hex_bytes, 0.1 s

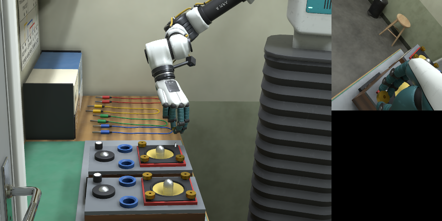R 52 538 1367, 0 100 -1, 46 -1 -89, 14, tips 14 31 124, 23 61 125, 5 59 125, -10 43 56, -22 42 51. Base. Camera 697, 1 34 94, 100 -4 0

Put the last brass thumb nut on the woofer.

7E68247F57FE7FF707FFA800800800800800800800800800800800800800800800800800800
